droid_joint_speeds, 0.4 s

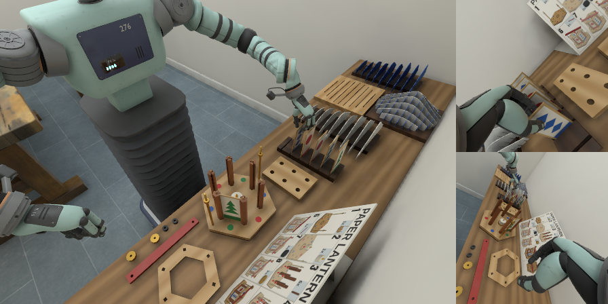R joints 68 92 -72 107 128 -51 -15, 460 -317 291, 0 0 -100, 64 77 0, 16, tips 13 20 104, 13 60 105, 5 36 62. L joints 23 56 -24 98 60 -72 53, 509 355 137, 0 0 -100, -100 -2 0, 13, tips 13 -26 105, 18 -52 105, 4 -52 105. Torso joints 329. Base. Camera 785 -234 689, -51 44 -74, 70 71 -7

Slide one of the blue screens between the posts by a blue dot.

[0.00, 0.00, 0.00, 0.00, 0.00, 0.00, 0.00, 0.80, 0.000, 0.000, 0.000, 0.000, 0.000, 0.000, 0.000, 0.000, 0.000, 0.00, 0.00, 0.00, 0.00, 0.00, 0.00, 0.00, 0.95, 0.000, -0.015, 0.000, 0.000, 0.013, 0.000, 0.000, 0.013, 0.000, 0.000, 0.000, 0.000, 0.000]
